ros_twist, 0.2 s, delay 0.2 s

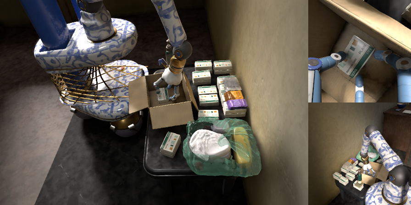R 359 -238 39, -34 9 -94, 94 14 -32, 61, tips 0 -38 146, 35 20 147, -33 19 146. Base. Camera 414 -1022 777, -11 70 -71, 99 2 -13

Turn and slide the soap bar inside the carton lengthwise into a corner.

twist: {linear: {x: -0.043, y: -0.007, z: 0.007}, angular: {x: 0.02, y: 0.66, z: 0.11}}
gripper: {position: 0.060}
thumb: {thumb_x: 0.000, thumb_y: 0.000, thumb_z: 0.000}
index: {index_x: 0.000, index_y: 0.000, index_z: 0.000}
middle: {middle_x: 0.000, middle_y: 0.000, middle_z: 0.000}
cmd_vel: {linear: {x: 0.000, y: 0.000}, angular: {z: 0.00}}
